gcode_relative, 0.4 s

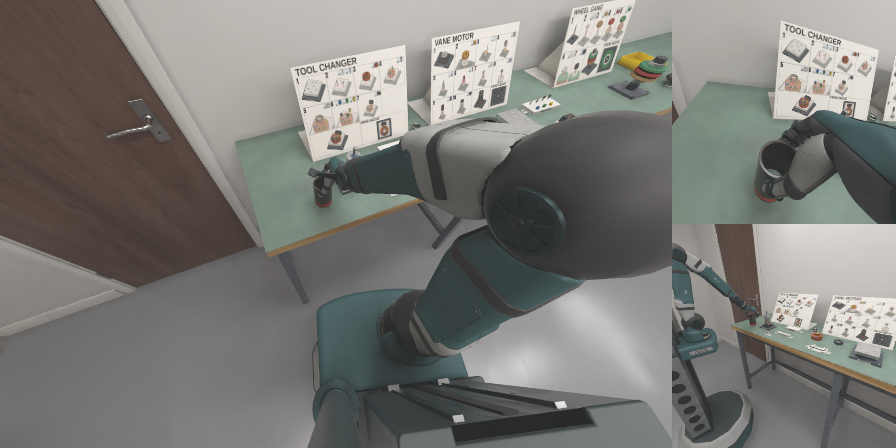R 473 157 954, 11 44 -89, 97 -25 0, 51, tips 14 13 125, 24 79 126, 6 79 126. Base. Camera 9 166 1483, 52 -5 -85, -10 -99 0

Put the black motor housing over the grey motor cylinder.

G91 G1 X22.6 Y-26.0 Z87.0 A-0.1 B0.0 C-3.8 S36.8
